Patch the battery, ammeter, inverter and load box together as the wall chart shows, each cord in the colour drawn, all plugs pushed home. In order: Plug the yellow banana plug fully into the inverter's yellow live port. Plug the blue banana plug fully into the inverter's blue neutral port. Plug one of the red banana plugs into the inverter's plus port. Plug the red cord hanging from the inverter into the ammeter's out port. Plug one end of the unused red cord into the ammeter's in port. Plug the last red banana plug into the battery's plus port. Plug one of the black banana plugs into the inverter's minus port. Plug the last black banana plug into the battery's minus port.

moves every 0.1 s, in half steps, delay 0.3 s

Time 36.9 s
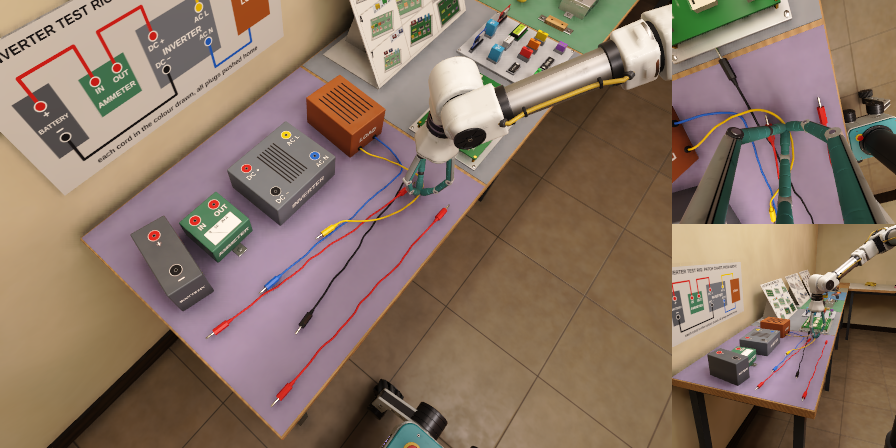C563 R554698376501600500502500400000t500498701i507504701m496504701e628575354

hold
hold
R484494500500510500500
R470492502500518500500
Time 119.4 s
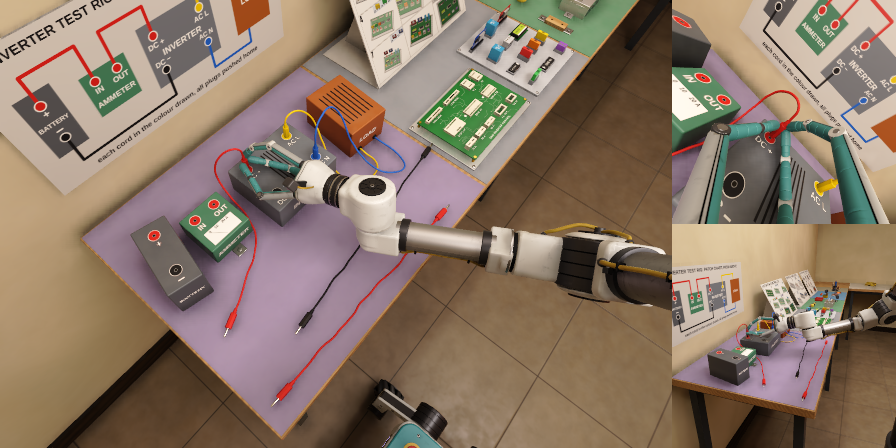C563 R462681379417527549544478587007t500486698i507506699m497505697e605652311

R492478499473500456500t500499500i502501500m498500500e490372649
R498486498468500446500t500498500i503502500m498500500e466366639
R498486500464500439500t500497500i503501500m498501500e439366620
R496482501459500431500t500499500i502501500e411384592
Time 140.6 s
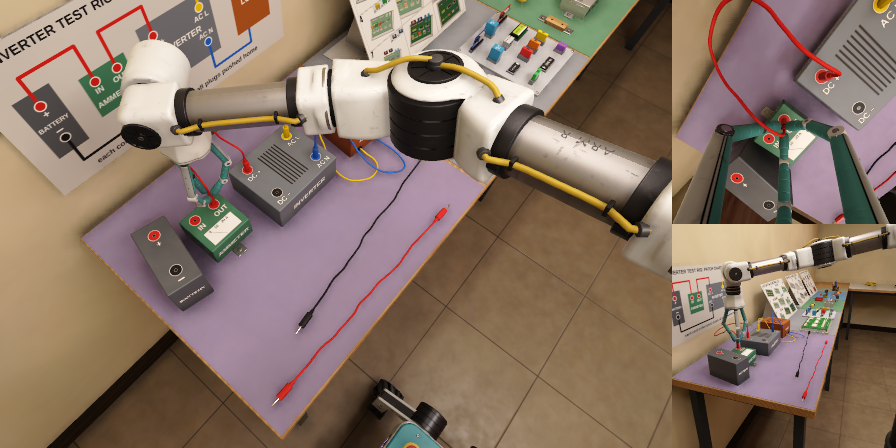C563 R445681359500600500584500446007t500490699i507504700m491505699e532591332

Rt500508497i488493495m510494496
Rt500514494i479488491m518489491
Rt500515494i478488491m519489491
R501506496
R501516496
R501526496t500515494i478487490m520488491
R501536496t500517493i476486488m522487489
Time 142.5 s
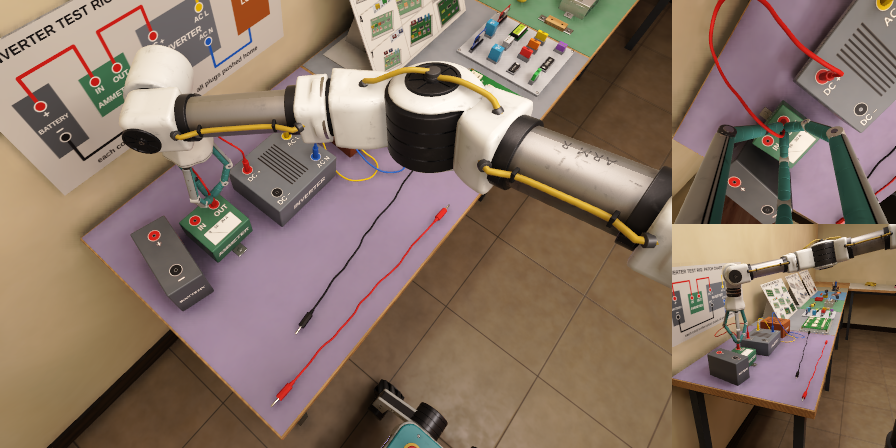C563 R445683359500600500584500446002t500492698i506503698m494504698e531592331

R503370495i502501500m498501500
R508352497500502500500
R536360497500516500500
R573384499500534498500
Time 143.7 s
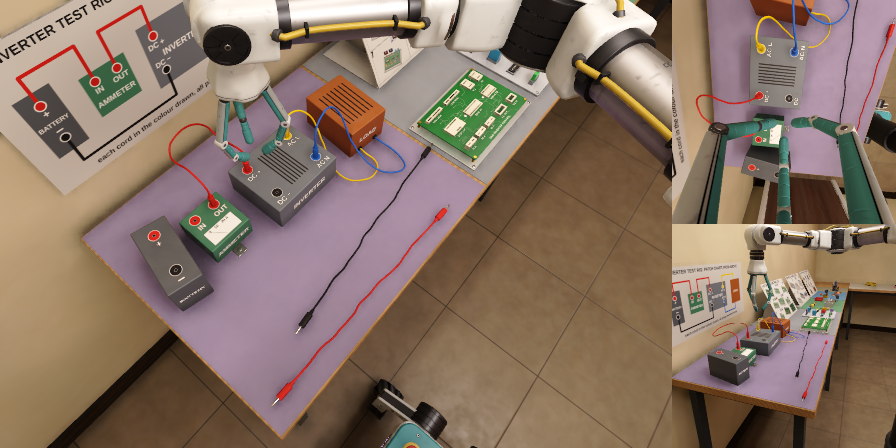C563 R474648362499600501536501407026t500480700i517510699m483509699e567578356

R624536504500622498500
R622538504500622498500
R622540504498622498500
R624542504498620500500
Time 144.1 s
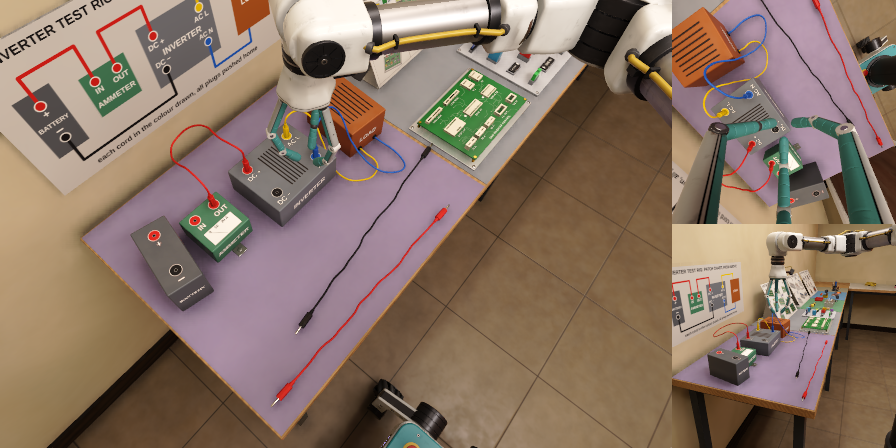C563 R500655363500600500460500409026t500480700i517510699m483509699e594582359

R628546503500620500500e622494478
R632550502500620500500
R638558503500620500500
R644566505500618498500
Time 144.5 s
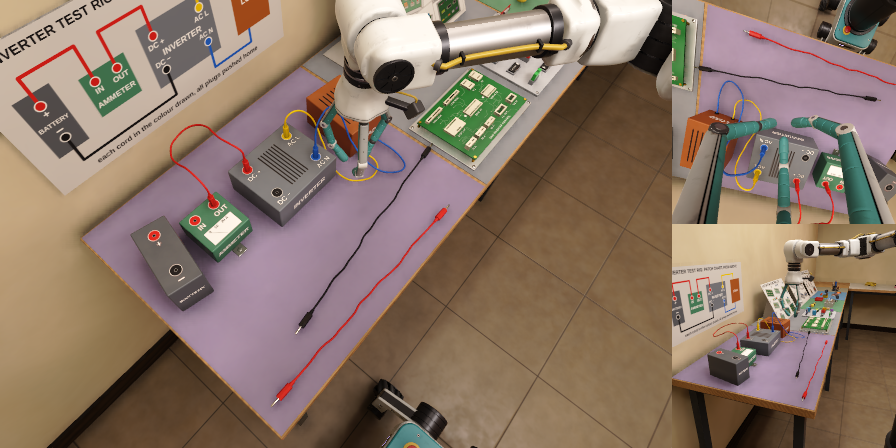C563 R520662365500600500410500456026t500480700i517510699m483509699e614583357

R648574504500606500500
R642578505500588500500
R616572503500556500500
R581562502
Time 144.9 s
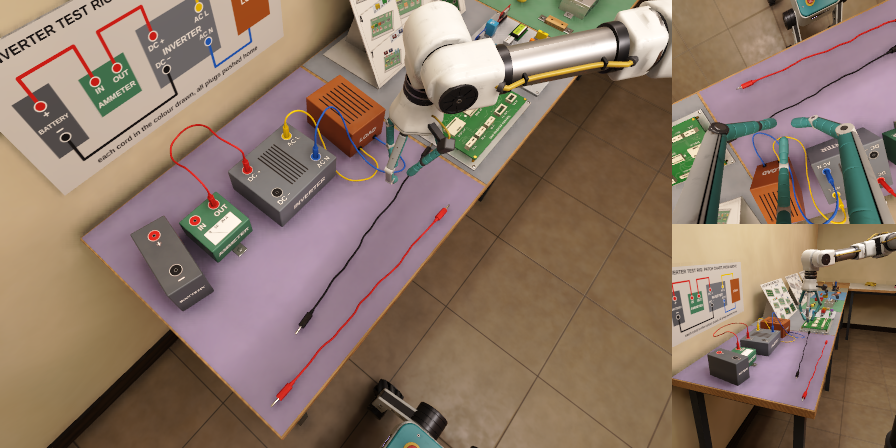C563 R543672367500600500403500523026t500480700i517510699m483509699e635581351

R546542499
R522524499
R510510497
hold
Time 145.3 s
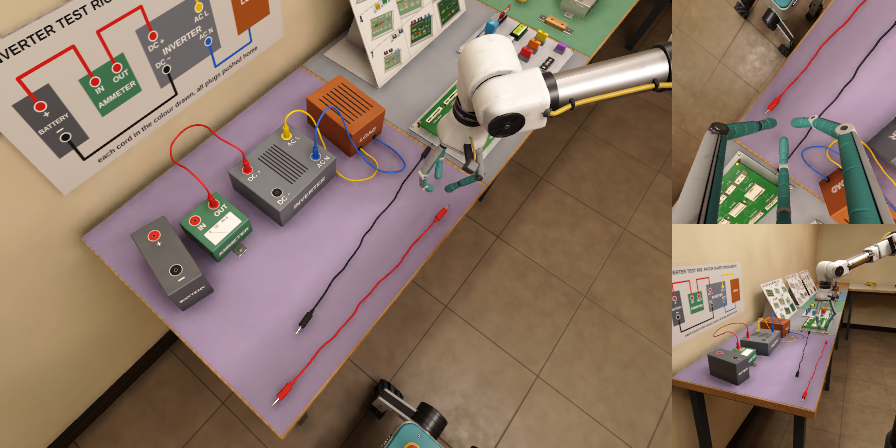C563 R562685368500600500415500552026t500480700i517510699m483509699e645578346

hold
hold
hold
hold
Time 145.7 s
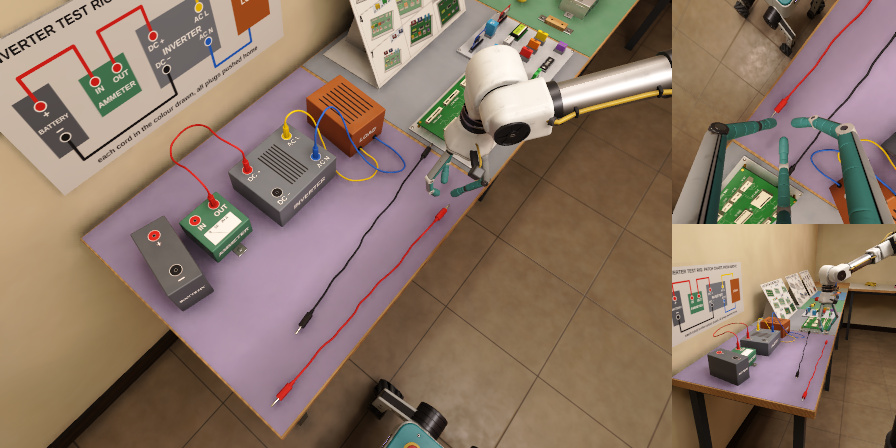C563 R564687368500600500415500552026t500480700i517510699m483509699e646578346

hold
R498498498
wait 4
R499524478
R498550462
R499568456
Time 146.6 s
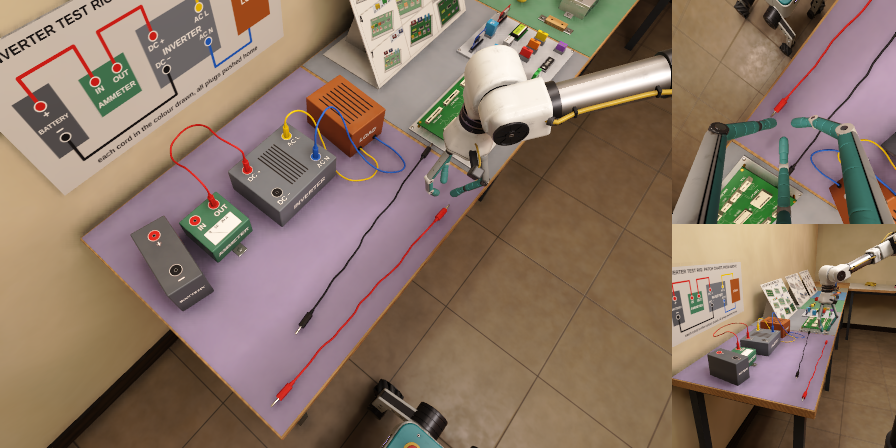C563 R563687368500600500415500552026t500480700i517510699m483509699e645578346

R499568466
R501556478
R498540488
R499526494
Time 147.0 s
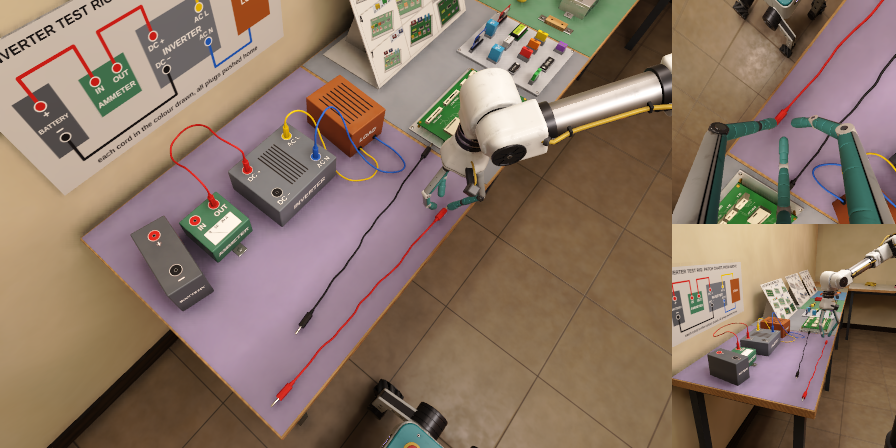C563 R563697363500600500415500552026t500480700i517510699m483509699e643582347

R500518498
R502510498
hold
R499500496
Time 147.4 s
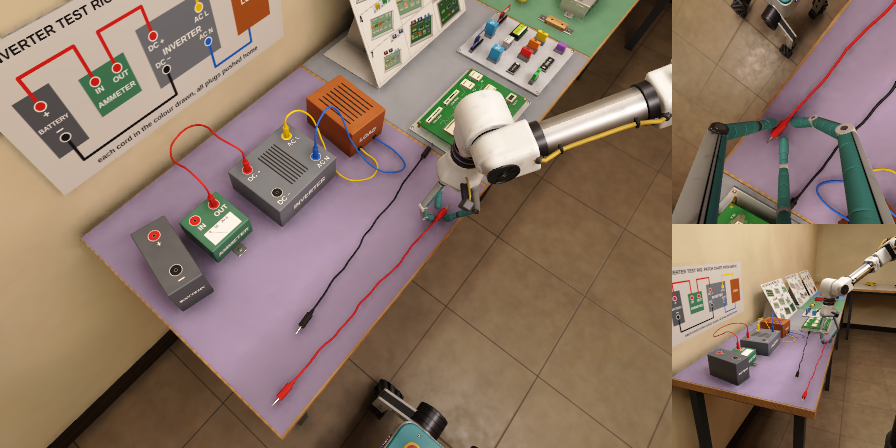C563 R563703362500600500415500552026t500480700i517510699m483509699e642585347

hold
Rt500501500
hold
Rt500505500i496498500m504498500
hold
Rt500506500i496498500m504498500
Rt500506500i496498500m504498500
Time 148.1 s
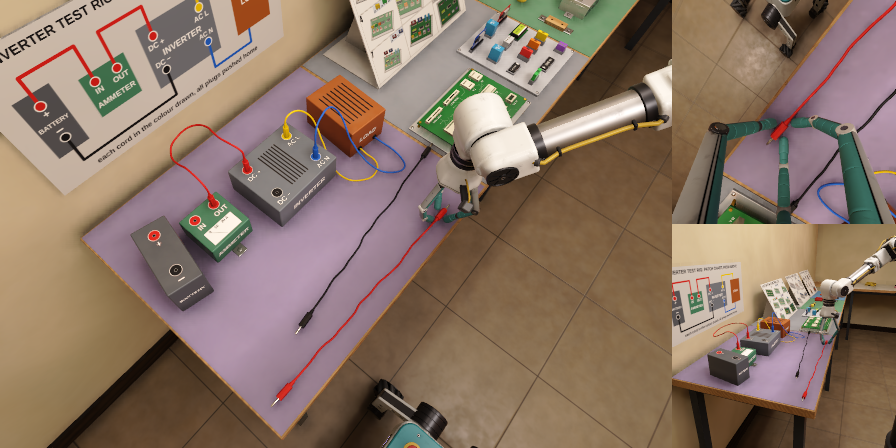C563 R563703362500600500415500552025t500481700i516509699m484509699e642585347

Ri496497500m504498500
Rt500502499i496497500m504498500
Ri495497500m499500500
Rt500507498i496497498m504497498
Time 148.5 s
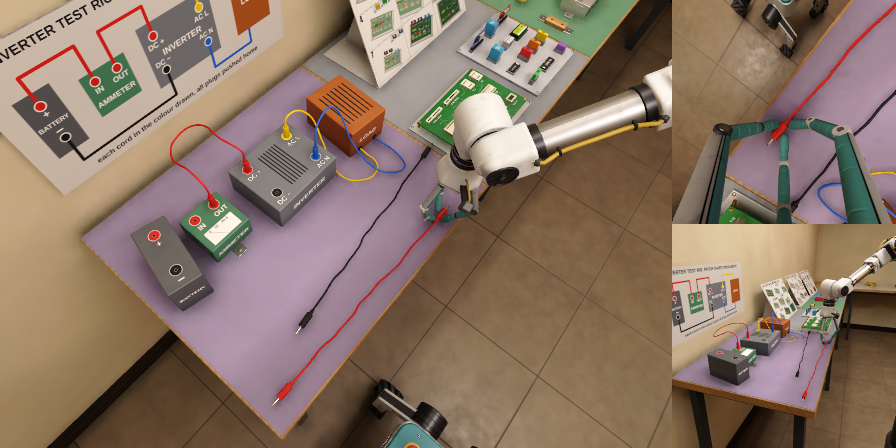C563 R564703362500600500415500552016t500485701i512507700m489507700e642585347

Rt500512496i491496496m508494496
Rt500515495i487493494m514492494
R500494500i488491494m512492495
R500486498t500511497i490491496m509492497
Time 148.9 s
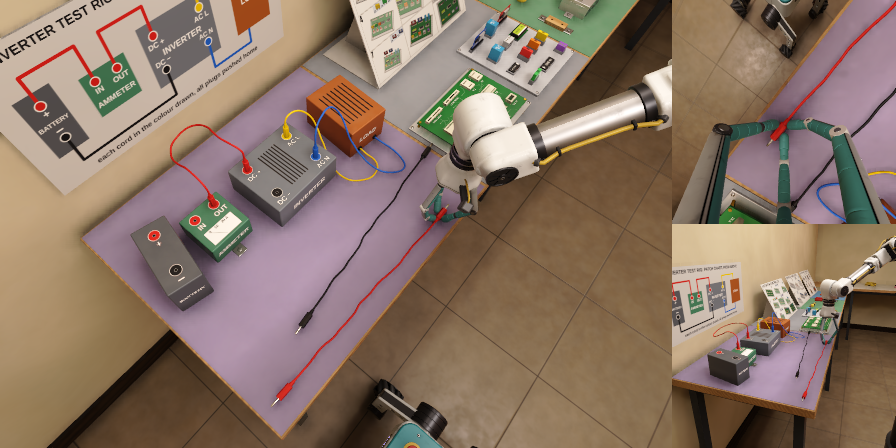C563 R563703361500600500415500552012t500486700i510507699m490506699e642585347

R496470499t500510497i492491496m505492497
R490454498t500509498i494492497m504493498
R469434499500502500500t500510497
R441418497500508500500e478490513
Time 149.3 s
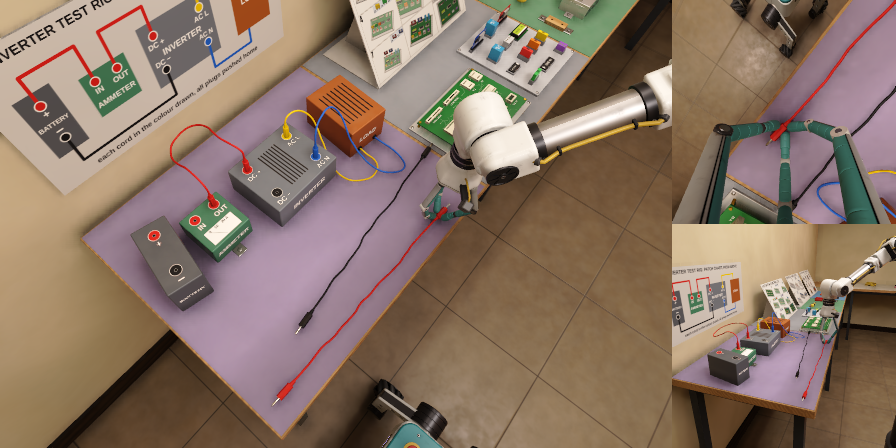C563 R563702362500600500415500552010t500486699i508507699m493506698e642584347

R408412494500518500500i494492497e453498525
R383416489500530500500e428512533
R368426485503540504500
R362436484506548513500
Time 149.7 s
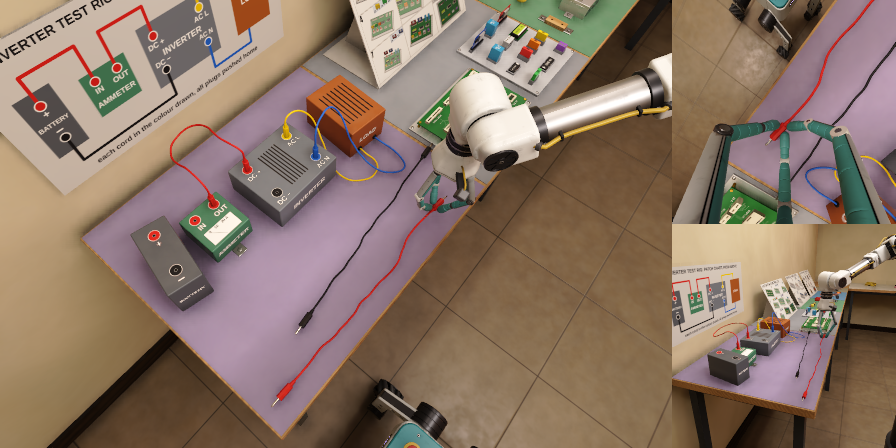C563 R555690362500600500417500556010t500486700i509506699m492506698e639583349

R364446482512552526500
R367454480516554538500t500511496i495492497m503493498
R373462479517552548500
R377468478518552554500
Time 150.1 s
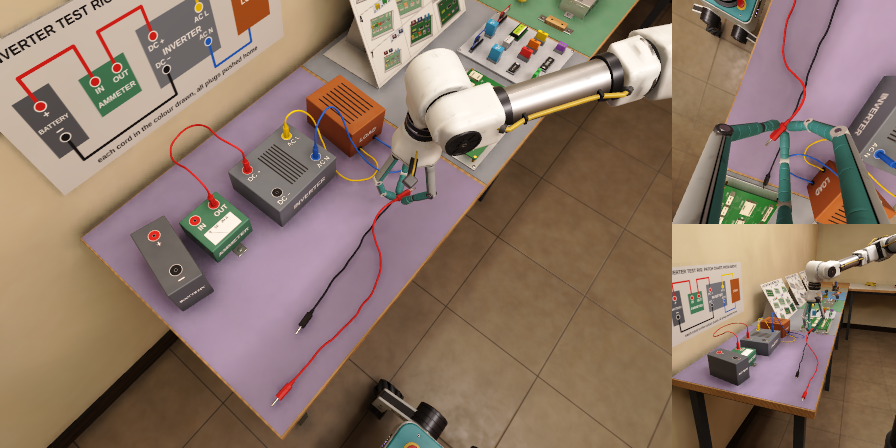C563 R532679360494600504434493575010t500486700i509506699m492506698e626587354

R382476479517550558500
R386482479513546561500t500512496i493490496m505492497
R386486479510544563500t500513496i492489496m506491497e484560486
R388488479508540568500i491489495m507490496
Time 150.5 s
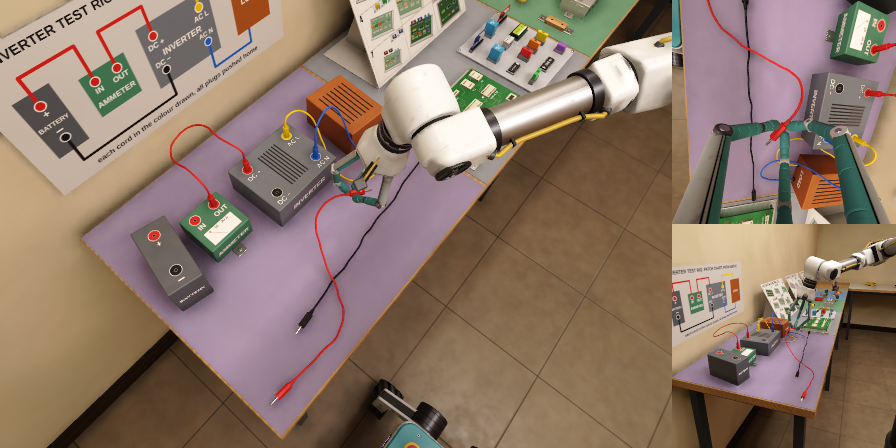C563 R510674357470593519465471589010t500486699i509506699m492506698e621593354

R386492479506538570500
R386496479507534572500m506490497
R380500480505530572500i492489496
R376504480503528574500
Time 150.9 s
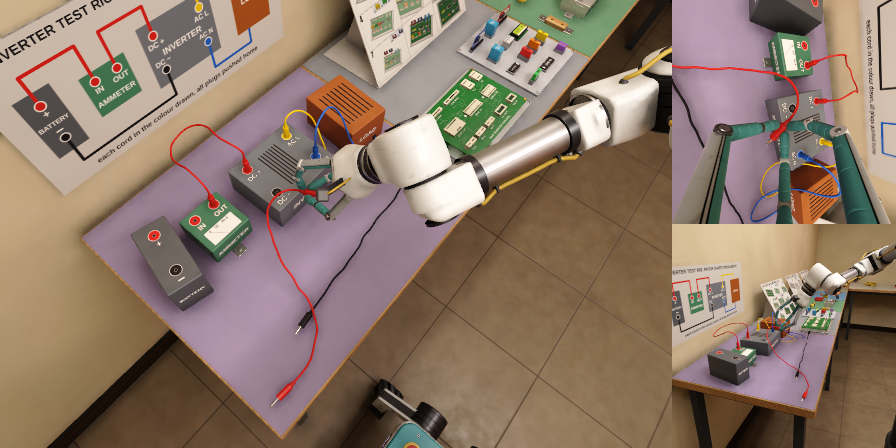C563 R491671356447579531496461592010t500486700i509506699m493505698e618601352

R369510479501522573500e446654395
R365516480501518571500e438674354
R370524483504514564500e424676317
R379536490508510551500e409654301
